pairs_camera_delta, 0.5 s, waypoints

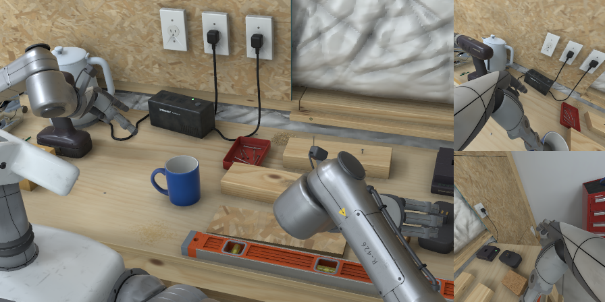R 264 99 1182, 20 9 97, 97 12 -21, 104, tips 6 -39 115, 25 143 112, 7 143 112, -12 143 108. L -220 -76 1531, 76 44 48, 32 40 -86, 73, tips 9 10 133, 16 -112 134, 6 -47 81, -11 -43 71. Camera 947, -5 -85 -53

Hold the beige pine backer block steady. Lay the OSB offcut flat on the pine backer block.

R: position x=-13 y=-5 z=+16 rotation rx=+1.1 ry=-6.4 rz=-4.4 thumb thumb_x=+1 thumb_y=+9 thumb_z=+8 index index_x=+0 index_y=-10 index_z=+10 middle middle_x=+0 middle_y=-10 middle_z=+10 ring ring_x=+0 ring_y=-10 ring_z=+10 | L: position x=+17 y=+0 z=+2 rotation rx=+0.4 ry=+1.5 rz=+2.1 grip=-16 thumb thumb_x=+2 thumb_y=-11 thumb_z=+1 index index_x=+0 index_y=+14 index_z=+1 middle middle_x=+0 middle_y=+0 middle_z=+0 ring ring_x=+0 ring_y=+0 ring_z=+0
